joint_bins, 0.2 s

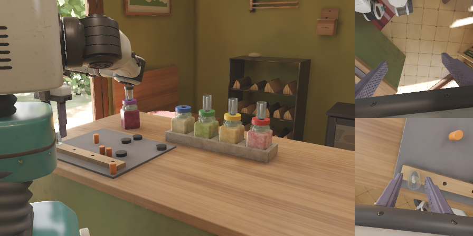R joints 69 27 -71 82 -110 96 98, 521 -141 68, 0 0 -100, -73 -68 0, 52. L joints -28 134 53 127 129 -79 63, 316 197 289, 0 0 -100, 0 100 0, 128. Torso joints 384. Base. Camera -701 -144 439, 91 -33 -27, -34 -94 0

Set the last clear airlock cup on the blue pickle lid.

127 128 127 128 127 127 128 104 128 128 128 128 128 128 128 255 128 128 128 128
